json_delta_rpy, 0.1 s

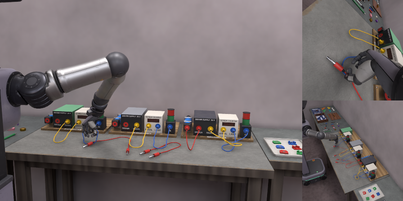R 413 -219 30, -9 -18 -98, 44 87 -20, 7, tips 14 25 91, 15 54 92, 5 36 62, -9 34 55. Base. Camera -897 -689 469, 97 14 -19, 15 -99 1

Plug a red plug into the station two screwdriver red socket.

{"arm": {"position": {"x": -0.8, "y": -2.8, "z": -7.1}, "rotation": {"roll": 2.4, "pitch": -1.5, "yaw": 0.8}, "grip": 0.13}}
